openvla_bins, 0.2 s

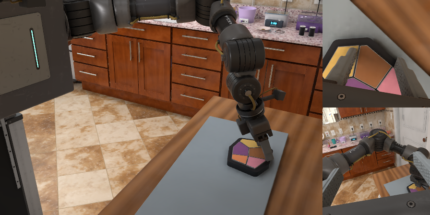R -156 -241 633, 70 -27 67, 72 26 -65, 110. L 282 112 930, 39 80 45, 7 46 -88, 61. Camera 570, 0 -89 -46

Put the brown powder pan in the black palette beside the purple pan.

128 128 128 128 128 128 255 120 112 123 128 128 128 168
